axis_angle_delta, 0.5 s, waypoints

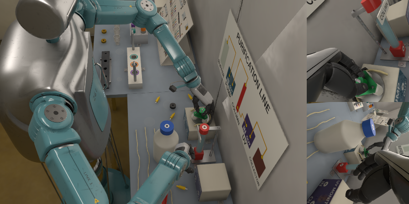R 430 -202 179, 47 -4 -88, 8 100 0, 36, tips 15 21 125, 21 72 126, 4 71 125. L 526 65 129, 3 -3 -100, -79 62 -4, 13, tips 15 -31 124, 21 -57 126, 4 -60 125. Base. Camera 252 -710 1146, 6 64 -77, 100 -8 1

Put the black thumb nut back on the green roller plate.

right position: -0.1 0.0 0.0; gripper: 3.6; thumb: 0.0 0.0 0.0; index: 0.0 0.0 0.0; middle: 0.0 0.0 0.0
left position: 0.0 0.0 -0.1; rotation: 0.31 0.70 0.65 0.1; gripper: 1.9; thumb: 0.0 0.3 0.0; index: 0.0 -0.4 0.0; middle: 0.0 -0.3 0.0
base: -0.1 0.0 0.0
